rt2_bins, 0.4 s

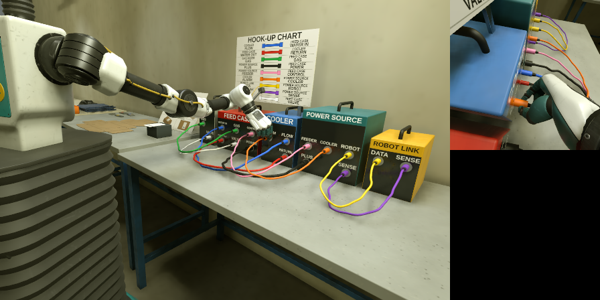R 640 -533 122, 47 -10 -88, -52 -83 -19, 3, tips 14 35 124, 15 61 126, 6 45 62, -10 44 56, -22 42 51. Base. Camera -476 -747 377, 90 33 -28, 35 -94 3

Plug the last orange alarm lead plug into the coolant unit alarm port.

0 122 128 126 128 128 128 255 130 128 128 128 129 129 128 128 128 128 128 128 128 128 128 128 128 128
